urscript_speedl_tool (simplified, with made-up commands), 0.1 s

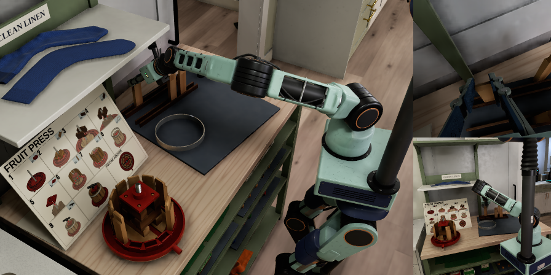R -254 967 1341, -58 65 50, 65 0 76, 31. Base. Camera 1108, 0 68 73, 100 0 0

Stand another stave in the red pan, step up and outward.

speedl(in_tool([0.015, 0.001, -0.012, 0.00, 0.00, 0.00]), a=5)
rq_move(255)
set_base([0.000, 0.000, 0.00])
